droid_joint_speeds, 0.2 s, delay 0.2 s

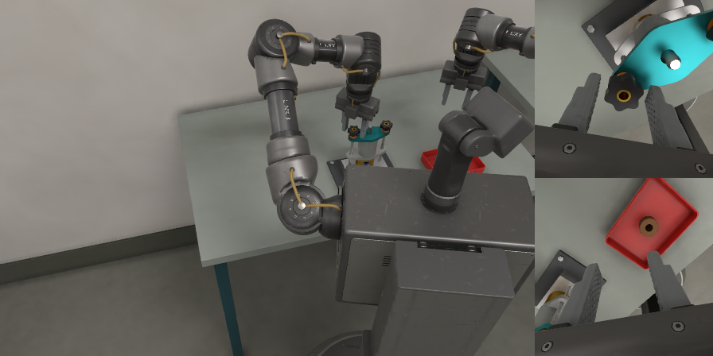R joints 126 7 -129 77 -64 42 -6, 600 -143 230, 0 0 -100, -29 -96 0, 46. L joints 122 19 -112 107 -71 25 151, 494 142 197, 0 0 -100, -43 -90 0, 46. Torso joints 682. Base. Camera -578 223 1172, 66 11 -74, 12 -99 -4

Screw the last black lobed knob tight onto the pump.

[0.00, -0.01, 0.00, -0.01, 0.00, 0.00, 0.00, 0.59, 0.00, 0.00, 0.00, -0.01, 0.00, 0.00, -0.01, 0.80, 0.000, 0.000, 0.000, 0.00]
